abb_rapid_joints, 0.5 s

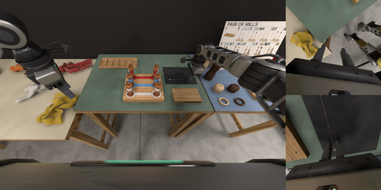R joints 72 28 -85 37 83 -75 -82, 586 -318 14, 0 0 -100, 100 1 0, 14. L joints 60 71 -52 127 88 -104 2, 340 290 195, 0 0 -100, -76 -64 0, 50. Torso joints 478. Base. Head 0 55. Camera 112 0 490, 57 0 -82, 0 -100 0
T_ROB_R: MoveAbsJ [71.9,27.7,-84.7,36.5,83.1,-75.5,-81.5], vmax, fine, tool0;
T_ROB_R: g_MoveTo 13.6;
T_ROB_L: MoveAbsJ [60.4,71.2,-51.7,126.7,88.5,-103.6,2.3], vmax, fine, tool0;
T_ROB_L: g_MoveTo 49.8;
Set_torso [477.6];
Set_base [0.0,0.0,0.0];
Set_head [0.0,54.9];

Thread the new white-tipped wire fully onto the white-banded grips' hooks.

T_ROB_R: g_MoveTo 0.0;
Set_base [0.1,0.0,0.0];
